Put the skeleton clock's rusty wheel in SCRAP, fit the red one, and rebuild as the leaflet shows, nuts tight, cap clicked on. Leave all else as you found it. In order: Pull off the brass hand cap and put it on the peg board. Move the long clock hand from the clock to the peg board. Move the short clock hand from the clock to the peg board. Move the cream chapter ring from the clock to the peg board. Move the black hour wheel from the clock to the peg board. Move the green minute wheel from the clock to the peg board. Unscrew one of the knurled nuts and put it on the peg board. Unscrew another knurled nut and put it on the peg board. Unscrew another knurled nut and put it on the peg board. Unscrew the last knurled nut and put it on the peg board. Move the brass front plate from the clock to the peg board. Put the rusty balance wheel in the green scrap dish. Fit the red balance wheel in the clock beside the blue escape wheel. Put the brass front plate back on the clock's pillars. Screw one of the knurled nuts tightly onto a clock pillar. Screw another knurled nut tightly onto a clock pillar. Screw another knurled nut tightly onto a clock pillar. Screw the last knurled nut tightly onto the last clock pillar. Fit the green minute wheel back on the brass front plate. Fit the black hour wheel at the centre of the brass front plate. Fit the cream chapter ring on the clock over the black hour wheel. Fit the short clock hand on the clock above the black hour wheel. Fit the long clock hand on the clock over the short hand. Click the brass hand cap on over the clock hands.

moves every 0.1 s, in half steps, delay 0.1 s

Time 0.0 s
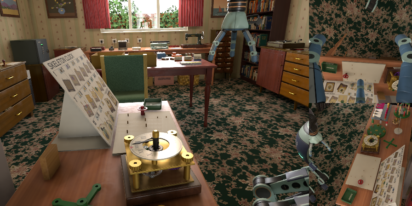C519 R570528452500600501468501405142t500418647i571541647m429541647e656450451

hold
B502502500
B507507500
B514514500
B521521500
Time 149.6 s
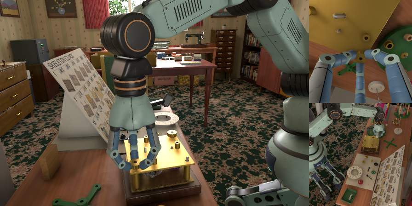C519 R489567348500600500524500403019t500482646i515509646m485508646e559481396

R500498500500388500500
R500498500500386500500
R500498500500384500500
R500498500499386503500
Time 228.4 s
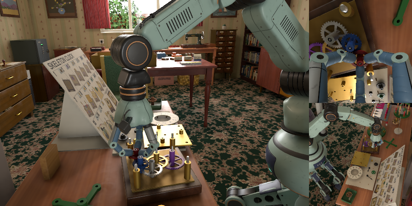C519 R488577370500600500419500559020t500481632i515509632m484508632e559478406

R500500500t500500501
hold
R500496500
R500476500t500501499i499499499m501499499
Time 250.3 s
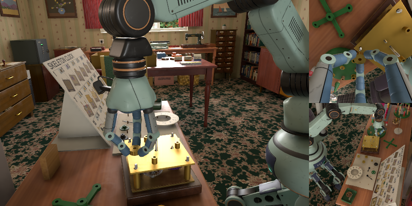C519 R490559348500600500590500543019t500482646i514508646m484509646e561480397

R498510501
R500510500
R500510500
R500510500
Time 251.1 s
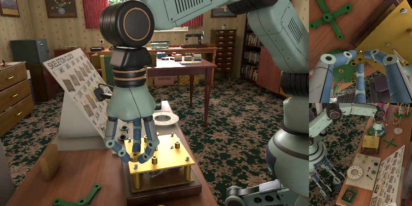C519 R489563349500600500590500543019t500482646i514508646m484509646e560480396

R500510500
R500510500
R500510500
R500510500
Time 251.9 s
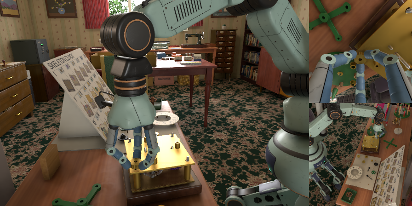C519 R489567349500600500590500543019t500483646i514508646m484509646e559481396

hold
R500500500500522500500
R501500497500550500500
R501500497500580500500
R501500497500604500500
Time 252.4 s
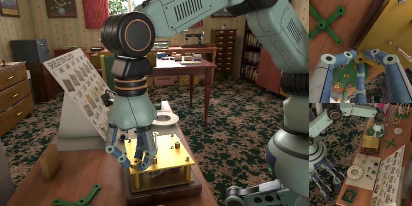C519 R490567348500600500598500519019t500483646i515508647m484510646e559481396

R501500497500616500500t499509495i486494493m512491493
R499500498500620500500t500511495i484493492m514490492
R499500498500618500500t500512494i483492491m515489491
R499500498499618498500
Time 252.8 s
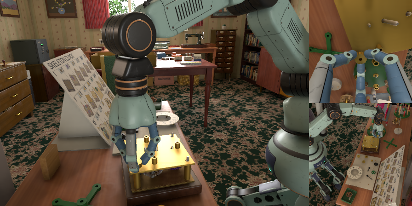C519 R490567348500600500579500438019t500483646i515508647m485510646e559481396

R499500498499620498500
R499500498500620500500i482493491
R499500498502620499500
R497500499500618500500
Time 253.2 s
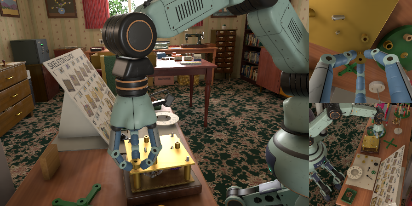C519 R490567348500600500502500400018t500483646i515508646m485509646e559481396

R497500499500618500500
R497500499500618500500
R498500501499618498500
R498500501500620500500
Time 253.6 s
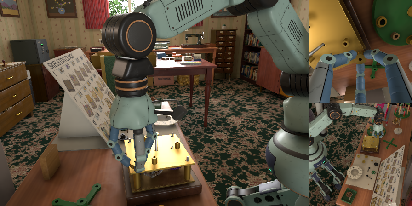C519 R490567348500600500424500435018t500483646i515508646m484509646e559481396

R498500501500618500500
R498500501500618500500
R499500503500618500500
R499500503500618500500
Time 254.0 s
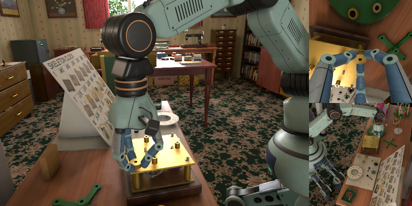C519 R490567348500600500402500518018t500483646i515508646m484509646e559481396

R501500502499618498500
R501500502499616498500
R501500502502616499500
R501500502502616499500i483494491
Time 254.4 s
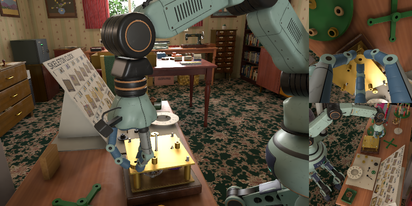C519 R489568348500600500451500587018t500483646i515508646m484509646e559481396

R501500502500616500500
R503500501500620500500
R502500499499620498500
R502500499499610498500
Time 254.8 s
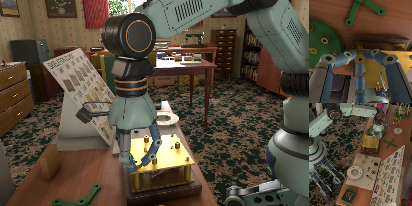C519 R489568348500600500535500594018t500483646i514508646m484509646e559481396

R502500499500570500500
R502500499502526499500
hold
hold
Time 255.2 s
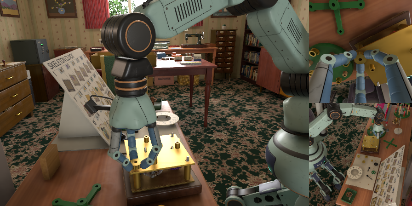C519 R489568348500600500571500570018t500483646i514508646m484509646e559481396

R502498499500496500500t500509496i487495494m512492494
R501498497500494500500t500503499i496498498m504497498
R501498497500492500500t500499500i501500500m499501500
R502498499498484501500t500497500i503501500m498502500
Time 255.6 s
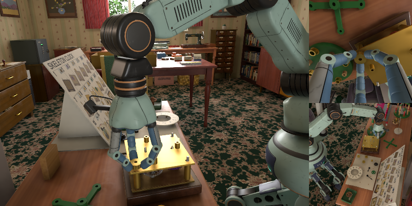C519 R489567348500600501570500572020t500482646i515509647m483509646e559481396

R502498499498448501500t500496500i503501500m497502500
R502498499500408500500
R500500500500390500500t500499500i502501500m499500500
R500500500500388500500t500499500i502502500
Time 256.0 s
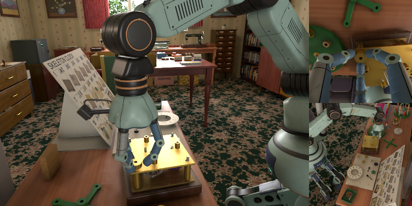C519 R490567348500600500529500596027t500478646i518510647m481511646e559481396

R500500500500386500500
R500500500500386500500m500501500
R498502501498388501500
R500500500498388501500m499501500
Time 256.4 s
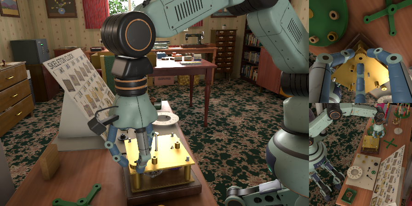C519 R490567348500600500447500585029t500478646i520512647m481511646e559481396

R500500500500388500500t500499500
R500500500500388500500
R500500500500386500500
R500500500500388500500
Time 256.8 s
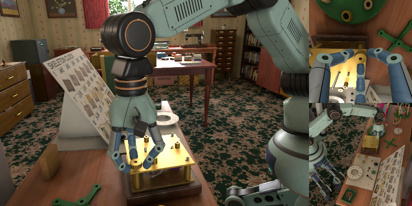C519 R490567348500600500402500517030t500477646i520512647m480512646e559481396

R500500500498388501500
R500500500498388501500
R500500500501388502500
R500500500501388502500
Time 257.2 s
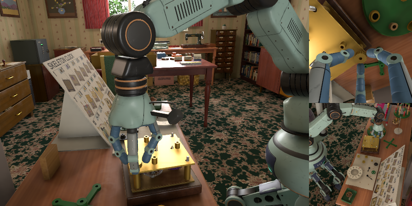C519 R490567348500600500421500438031t500477646i520512647m480512646e559481396

R500500500500386500500
R500500500500388500500
R500500500500386500500
R500500500500386500500
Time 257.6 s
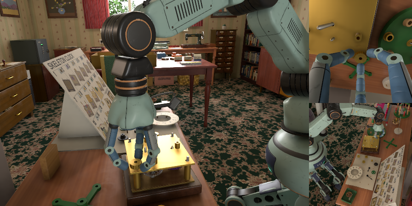C519 R490567348500600500495500400031t500477646i520512647m480512646e559481396

R500500500500388500500
R500500500500388500500
R500500500498388501500
R500500500498386501500
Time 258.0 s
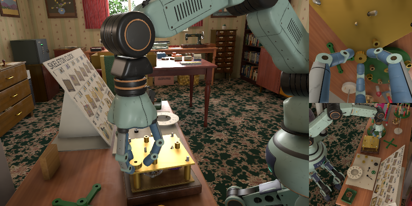C519 R490567348500600500571500429031t500477646i520512647m480512646e559481396

R500500500501388502500
R500500500501388502500
R500500500498388501500
R500500500498394501500
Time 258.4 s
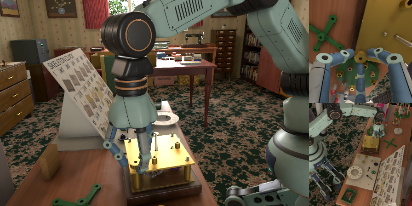C519 R490567348500600500600500506031t500477646i520512647m480512646e559481396

R500500500500434500500
R500500500500476500500
hold
hold
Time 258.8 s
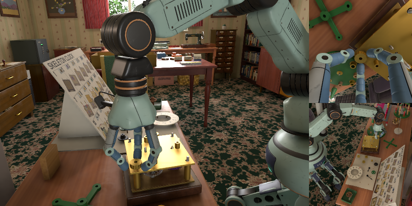C519 R490567348500600500589500545031t500477646i520512647m480512646e559481396

R500500500500506500500t500504500i495497500m504498500
R500500500500516500500
R500500500500552500500t500504500i495497500m504498500
R500500500502590499500t500504500i495497499m504497500
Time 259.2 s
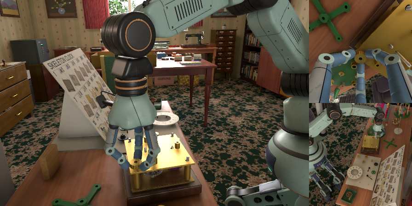C519 R490567348500600500593500536024t500480646i517509647m483511647e559481396

R499500498502610499500t500501500i498499499m500499500
R499502498500614500500t500504498i493497496m505496497
R500502500500612500500t500508496i487494493m510493494
R500500500500614500500t500510495i484492492m513492493
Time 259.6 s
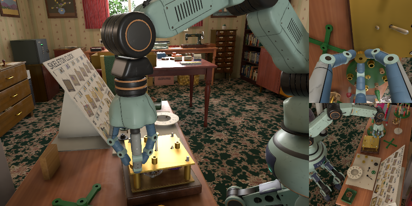C519 R490567348500600500590500457021t500481646i516508647m484510646e559481396

R500500500500614500500
R500500500500612500500m512493494
R500500500499612498500
R499500498499612498500
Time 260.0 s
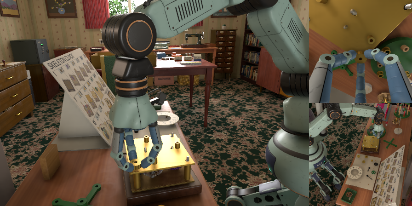C519 R490567348500600500528500404019t500482646i515508646m485509646e559481396

R500500500500614500500
R500500500502614499500
R500500500499614498500
R500500500500612500500
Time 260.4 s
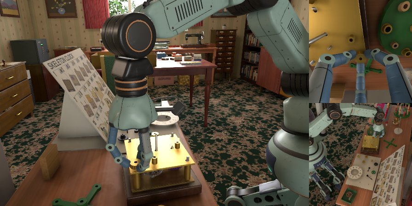C519 R490568348500600500446500416019t500482646i515508646m485509646e559481396

R500500500500614500500
R499500498500614500500
R500500500500612500500
R500500500500612500500
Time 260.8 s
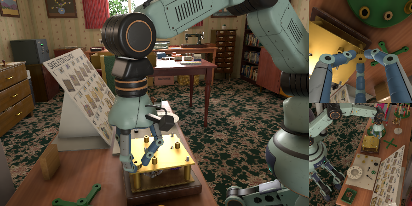C519 R490568348500600500401500485019t500482646i515508646m485509646e559481396

R500500500499614498500
R500500500499614498500
R500500500500614500500
R500500500500612500500
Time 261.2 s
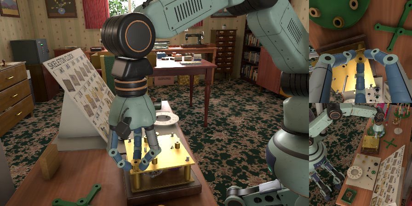C519 R490568348500600500423500564019t500482646i515508646m485509646e559481396

R500500500500612500500
R500500500500616500500
R500500500500614500500
R500500500499614498500
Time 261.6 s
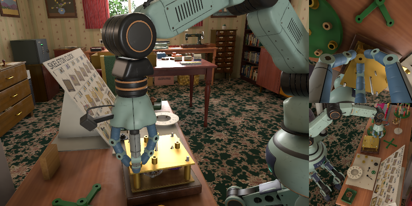C519 R490568348500600500497500600019t500482646i515508646m485509646e559481396

R500500500499612498500
R500500500502606499500
R499500498502566499500
R499500498500526500500i485494493m512495494
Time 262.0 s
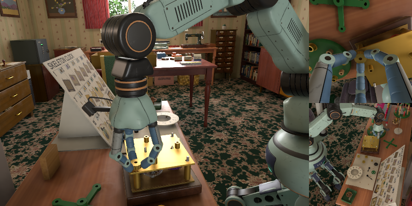C519 R490568348500600500568500573019t500482646i515508647m485509646e559481396

hold
R500500500
R500500500500498500500t500507497i489495494m509495495
Rt500502499i496498498m503498499
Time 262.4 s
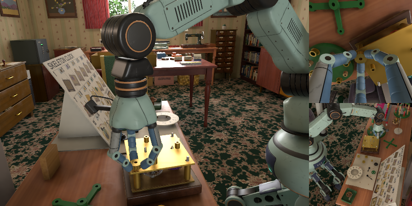C519 R490568348500600500572500570019t500482646i515508647m485510646e559481396

R500498500500496500500t500499500i501500500m499500500
R500498500500492500500t500497500i503501500m497502500
R500500500500484500500t500497500i502501500
R500500500500448500500
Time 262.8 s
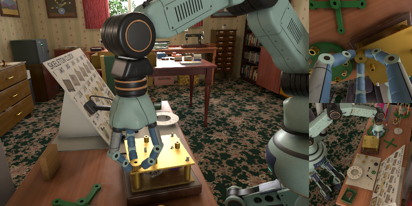C519 R490567348500600500568500573024t500480646i518509647m482511646e559481396

R500500500500410500500i503502500
R500500500500390500500i502502500m499500501
R500500500500386500500t500499501
R500500500498388501500
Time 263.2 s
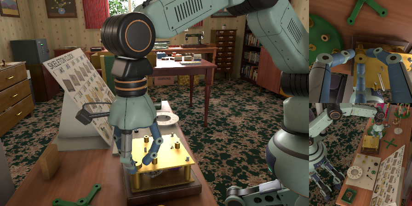C519 R490567348500600500509500600028t500478646i520511647m481512646e559481396

R500500500498386501500m499500500
R500500500500386500500
R500500500500388500500
R500500500500388500500
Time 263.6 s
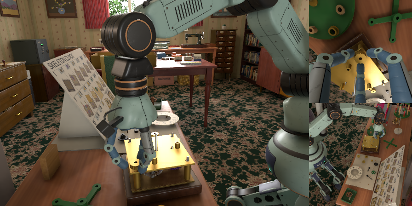C519 R490567348500600500431500572030t500477647i520511647m480511647e559481396

R500500500500388500500
R500500500500386500500
R500500500498386501500
R500500500498386501500
